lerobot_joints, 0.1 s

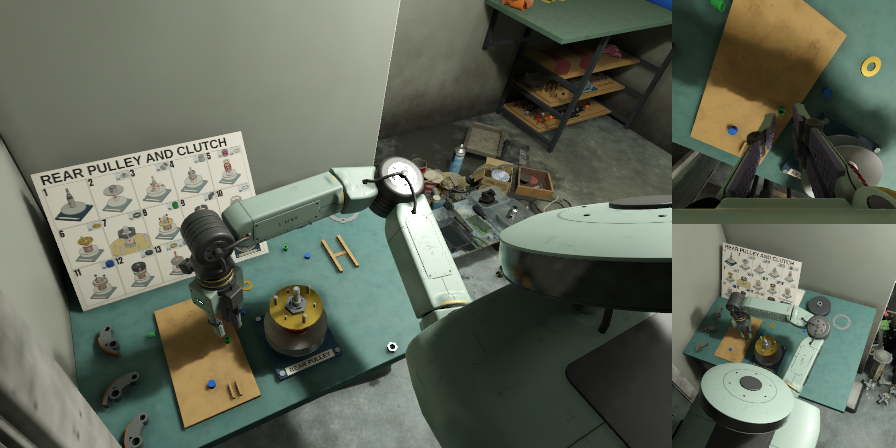R joints 16 108 -81 110 -70 92 67, 556 299 921, -1 0 -100, 49 -87 0, 22. Torso joints 611. Base. Camera 51 379 1699, 60 -37 -71, -46 -88 7
{"j1.pos": 16.1, "j2.pos": 108.0, "j3.pos": -81.4, "j4.pos": 110.4, "j5.pos": -69.5, "j6.pos": 91.6, "j7.pos": 66.7, "grip.pos": 18, "t1.pos": 610.9, "forward.pos": 0.0, "left.pos": 0.0, "turn_left.pos": 0.0}

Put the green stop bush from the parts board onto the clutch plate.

{"j1.pos": 15.2, "j2.pos": 107.6, "j3.pos": -82.8, "j4.pos": 110.4, "j5.pos": -70.8, "j6.pos": 90.7, "j7.pos": 67.6, "grip.pos": 18, "t1.pos": 611.0, "forward.pos": 0.0, "left.pos": 0.0, "turn_left.pos": 0.0}
